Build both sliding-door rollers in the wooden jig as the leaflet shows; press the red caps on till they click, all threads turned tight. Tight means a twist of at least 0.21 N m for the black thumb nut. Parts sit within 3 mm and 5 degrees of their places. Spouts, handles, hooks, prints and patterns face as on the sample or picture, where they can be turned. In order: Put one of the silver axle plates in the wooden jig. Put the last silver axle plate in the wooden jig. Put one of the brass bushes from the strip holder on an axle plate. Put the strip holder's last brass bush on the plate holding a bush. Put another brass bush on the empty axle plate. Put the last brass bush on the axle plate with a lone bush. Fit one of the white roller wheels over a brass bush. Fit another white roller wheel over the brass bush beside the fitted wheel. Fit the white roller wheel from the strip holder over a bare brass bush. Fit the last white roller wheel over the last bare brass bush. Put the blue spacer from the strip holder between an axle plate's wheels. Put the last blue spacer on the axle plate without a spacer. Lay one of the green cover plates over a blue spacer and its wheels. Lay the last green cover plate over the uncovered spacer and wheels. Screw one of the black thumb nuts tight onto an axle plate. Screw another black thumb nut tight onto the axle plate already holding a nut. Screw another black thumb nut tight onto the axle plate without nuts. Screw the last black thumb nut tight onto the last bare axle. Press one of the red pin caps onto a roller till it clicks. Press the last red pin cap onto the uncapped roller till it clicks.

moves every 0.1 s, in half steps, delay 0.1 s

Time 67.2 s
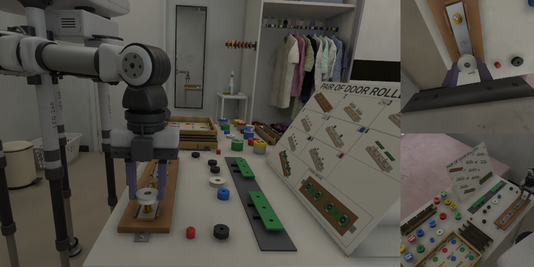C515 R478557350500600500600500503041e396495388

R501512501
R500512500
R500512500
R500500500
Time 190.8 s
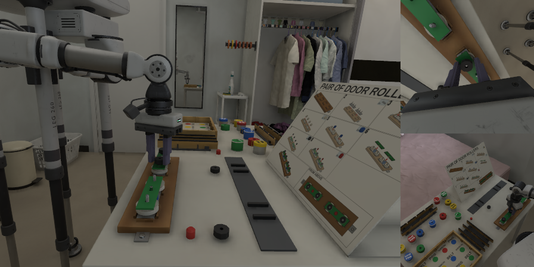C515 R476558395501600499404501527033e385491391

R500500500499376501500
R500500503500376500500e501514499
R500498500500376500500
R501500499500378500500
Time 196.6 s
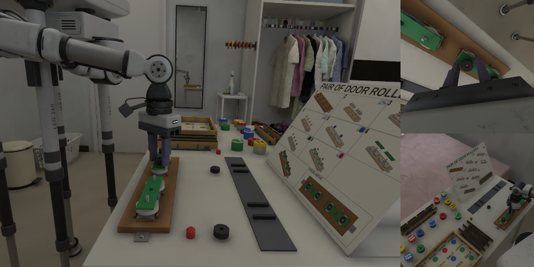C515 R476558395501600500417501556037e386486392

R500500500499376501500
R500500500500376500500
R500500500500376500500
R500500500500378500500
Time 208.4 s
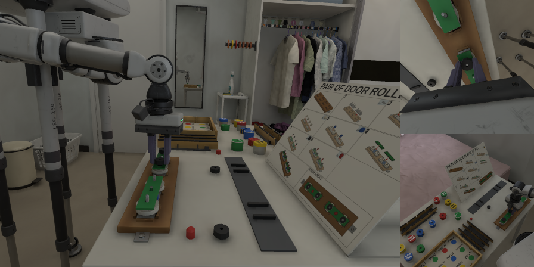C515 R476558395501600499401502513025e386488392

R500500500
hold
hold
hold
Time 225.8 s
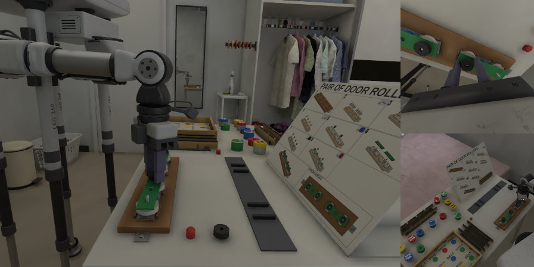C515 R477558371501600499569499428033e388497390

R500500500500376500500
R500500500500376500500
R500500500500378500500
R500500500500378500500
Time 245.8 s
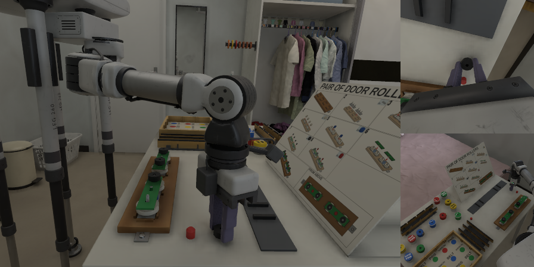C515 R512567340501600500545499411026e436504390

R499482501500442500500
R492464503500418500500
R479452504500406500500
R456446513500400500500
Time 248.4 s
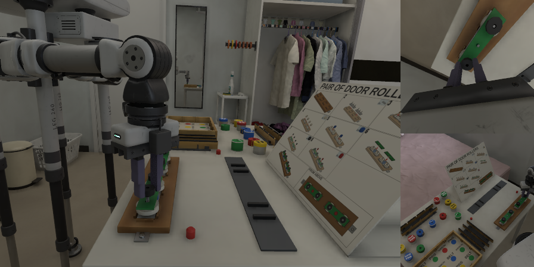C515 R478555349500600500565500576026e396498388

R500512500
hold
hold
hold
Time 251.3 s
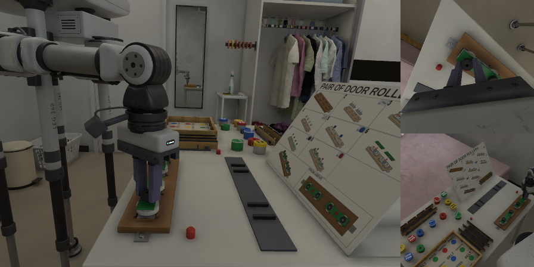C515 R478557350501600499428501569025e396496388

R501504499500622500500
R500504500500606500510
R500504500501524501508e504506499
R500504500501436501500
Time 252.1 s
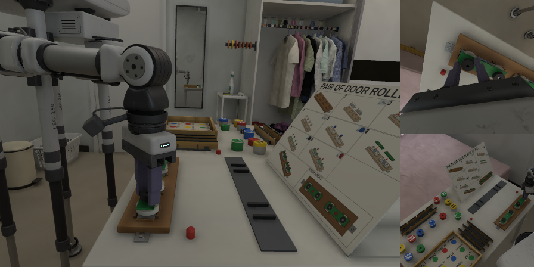C515 R478557349500600499427501569033e396496388

R500500500501376499500
R500500500500376500500
R500500500500376500500e501512499
R500500500500376500500
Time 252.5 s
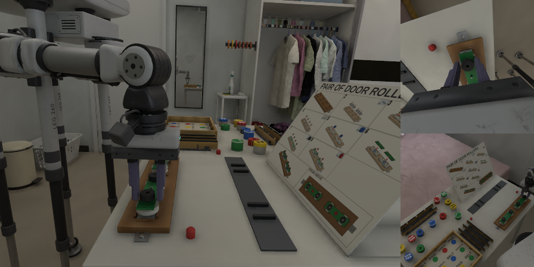C515 R478557349500600499401500487033e396496388

R500502500500378500500
R500500500500378500500
R500500500500376500500
R500500500500376500500
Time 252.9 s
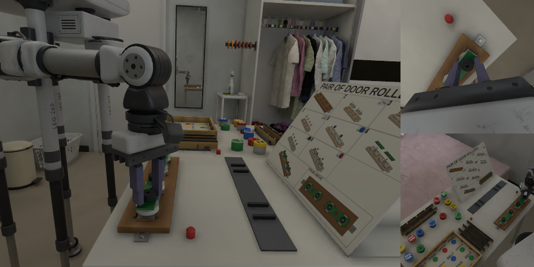C515 R478557349500600499446500416033e396498388

R500500500500376500500
R500500500500378500500
R500500500500378500500
R500500500500376500500
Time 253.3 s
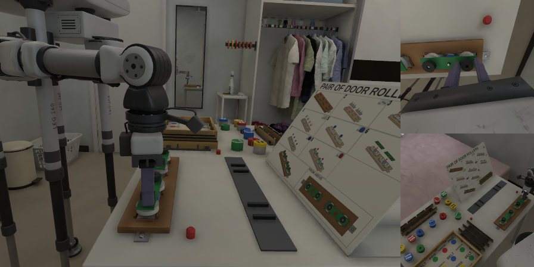C515 R478557349500600499531499405033e396498388

R500500500500376500500e500508500
R500500500501376501500
R500500500501378501500
R500498500500378500500
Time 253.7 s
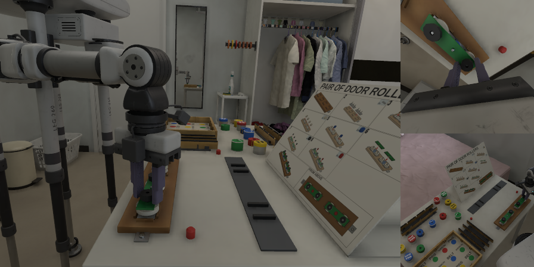C515 R478557349500600499593500464033e396499388

R500500500500376500500
R500500500500376500467
R500500500500376500500
R500500500500384500500
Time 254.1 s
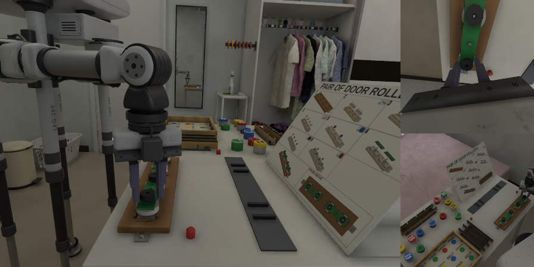C515 R478557349501600499588500548033e396499388

R500500500501426501500
R500500500501470501500
hold
hold
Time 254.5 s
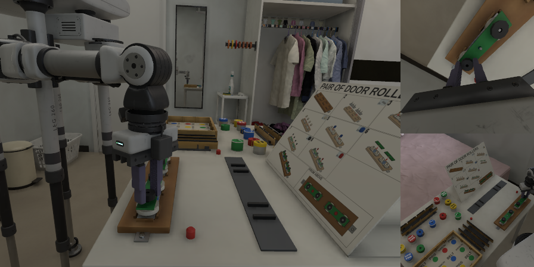C515 R478557349500600500558500582027e396499388

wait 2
R500500500500550500500
R500500500500598500500
R500500500500622500500
R500500500500624500500
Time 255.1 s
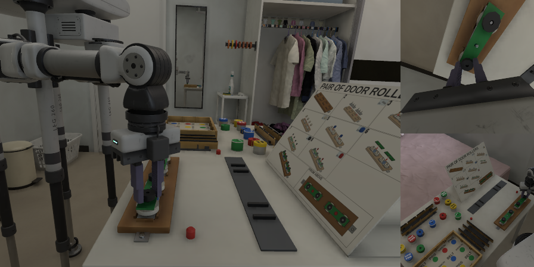C515 R478557349500600500582500558027e396499388

R500502500500624500500
R500502500500624500500
R501502501500624500500
R501502501500624500500
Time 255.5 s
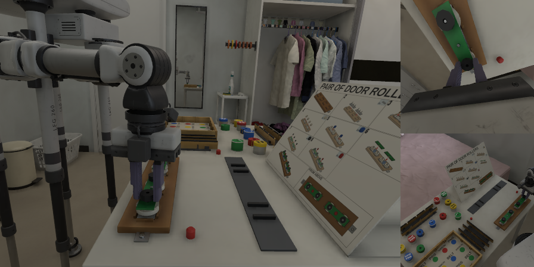C515 R478557349500600499597500474027e396498388

R501502501500622500500e500502500
R503502500500622500500
R503502500500624500500
R503502500500624500500
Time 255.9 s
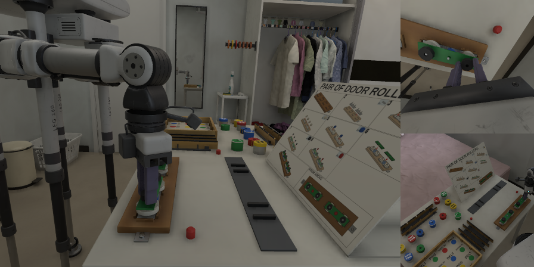C515 R478557349500600499542499409027e396497388

R501502499499624499500
R501502499499624499500
R501502499499624499500
R501502499500624500500
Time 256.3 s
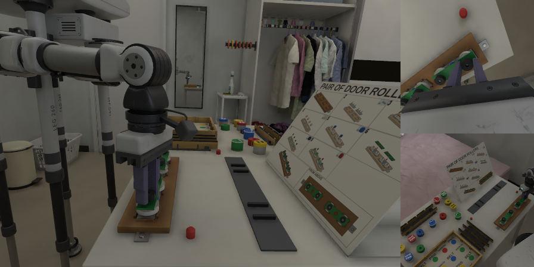C515 R478557350500600499456499410027e396495389

R501502499500624500500e500502500
R501502499500624500500
R501502499499624499500
R501502499499624499500
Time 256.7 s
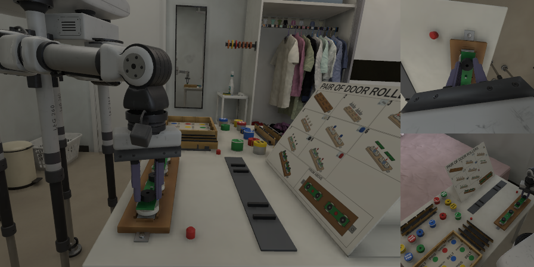C515 R478557350500600500403500477027e396495389

R501502499500622500500
R501502499500622500500
R500502497499624501500
R500502497500624500500
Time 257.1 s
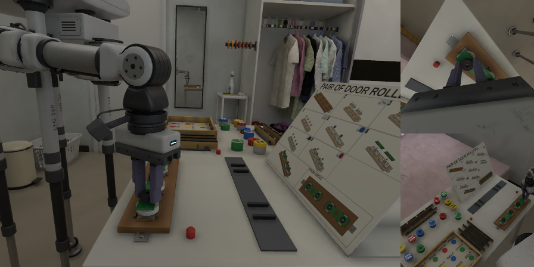C515 R478557350501600500420501560027e396493389

R499502499500624500500
R499502499500608500510
R500502500500526500506
R500502500500436500500
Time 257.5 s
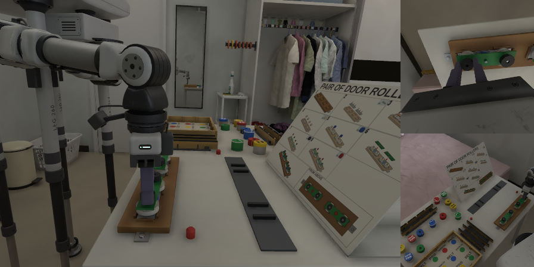C515 R478557350501600499492501600027e396490389

R500502500501388501500e503518497
R500500500500378500500
R500498500500376500500
R499498499500376500500
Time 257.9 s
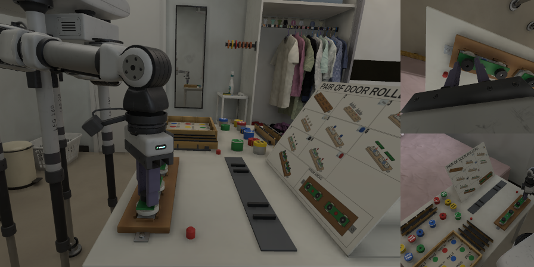C515 R479558350501600500436500577033e396493389

R501500499500376500500
R501500499500376500500
R500500500500376500500
R500500500500378500500
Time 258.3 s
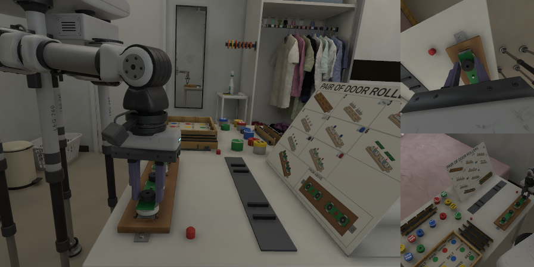C515 R478557349500600500400500499033e396494389

R500500500500378500500
R500500500500376500500
R500500500501376499500
R500500500501378499500
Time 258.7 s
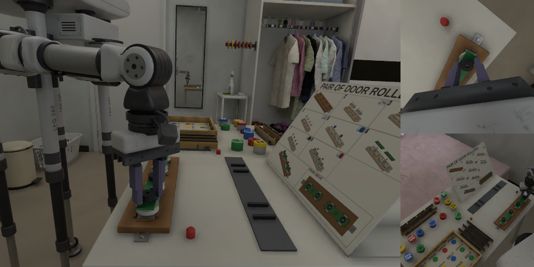C515 R478557349500600499437499422033e396495389

R500500500500378500500
R500500500500376500500
R500500500500376500500
R500500500500376500500e497512500
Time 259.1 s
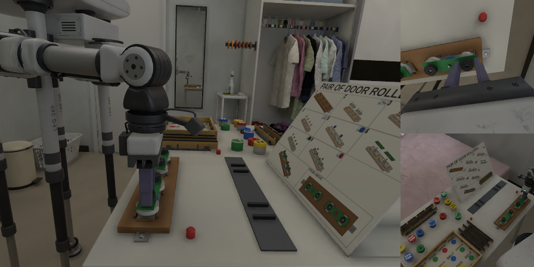C515 R478557349500600499520499402033e396496388

R500500500500376500500
R500502500500378500500
R500500500500378500500
R500500500501376501500
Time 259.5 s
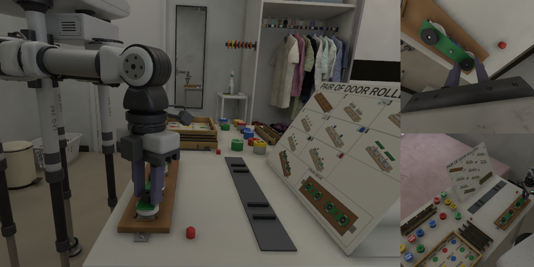C515 R478557349500600499583499444033e396498388

R500500500501376501500
R501500501500376500467
R500500500500376500500
R500500500500386500500
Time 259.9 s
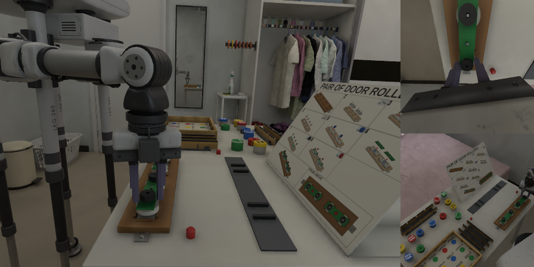C515 R478558349500600499596500527033e396499388

R500500500500426500500
R500500500500470500500
hold
hold
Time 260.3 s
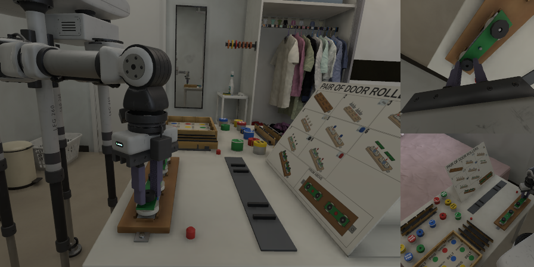C515 R478558349500600499559501581027e396499388

hold
hold
R500500500500548500500
R500500500500598500500
R500500500500622500500e500504500
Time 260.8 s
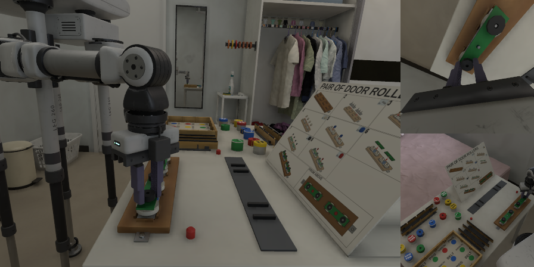C515 R478558349500600499575500566027e396499388

R500500500500622500500
R500500500500622500500
R501500501500624500500
R501500501500624500500
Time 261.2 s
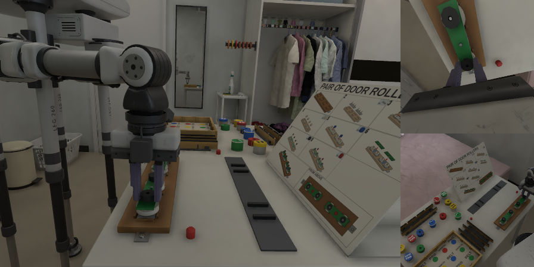C515 R478558349500600499599500485027e396499388

R501500501500624500500
R501500501499624499500
R503500500499622499500
R503500500499622499500
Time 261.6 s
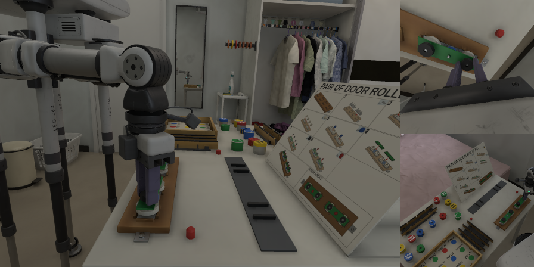C515 R478558349500600499551499414027e396497388

R503500500500624500500
R501500499499624499500e501502499
R501500499499622499500
R501500499499622499500
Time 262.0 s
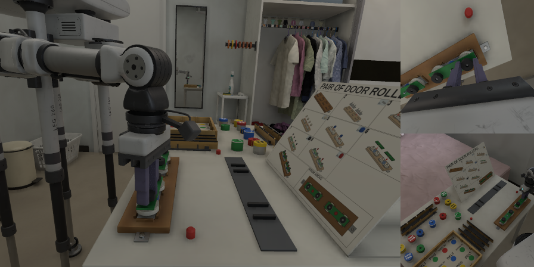C515 R478558350500600500466500406027e396496388

R501500499499624499500
R501500499500624500500
R501498499500624500500
R501498499500624500500
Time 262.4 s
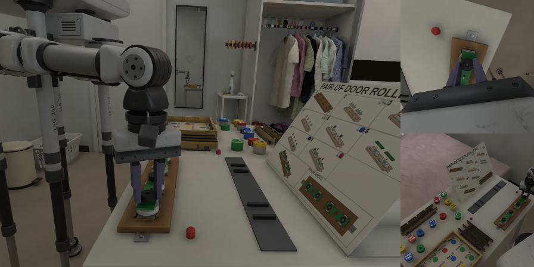C515 R478558350500600500406500466027e396495389

R501500499499624499500
R501500499500622500500
R501498499500622500500
R500498497500624500500e503494500
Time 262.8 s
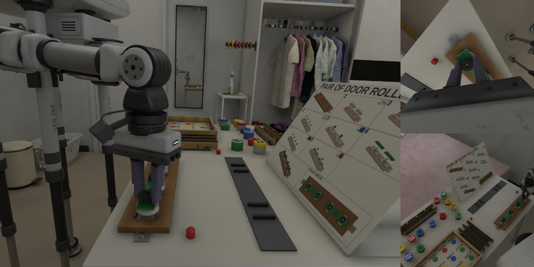C515 R478558350500600500413500550027e396493389

R499498499500624500500
R499498499500624500500
R499498499500608500510
R500498500500526500506
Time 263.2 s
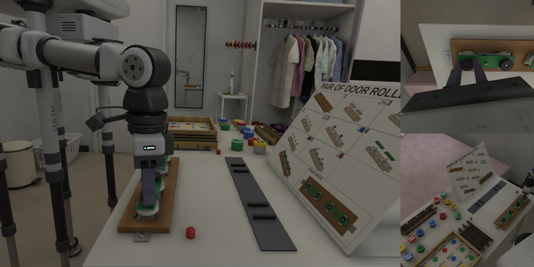C515 R478558350501600500483501599027e396491389

R500498500500436500500
R500498500500386500500
R500498500500378500500
R500500500500376500500
